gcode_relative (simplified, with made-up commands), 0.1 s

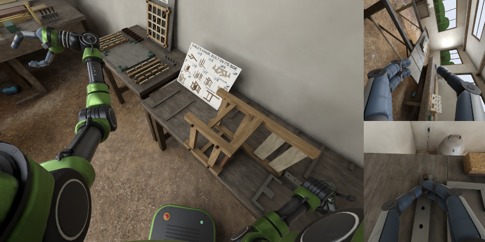R 276 -653 845, -34 -61 -71, -87 49 0, 3, tips 0 -12 145, 12 6 146, -12 10 147. L 565 687 1292, -54 80 -26, 14 39 91, 51, tips 0 35 145, 12 -34 146, -12 -34 147. Base. Head 8 55. Camera 105 11 1630, 56 8 -82, 14 -99 0

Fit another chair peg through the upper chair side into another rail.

T1 G91 G1 X-0.1 Y-0.2 Z2.1 A-1.1 B0.9 C0.0 S0.0
T2 G91 G1 X0.0 Y0.0 Z0.0 A0.0 B0.0 C0.0 S51.9
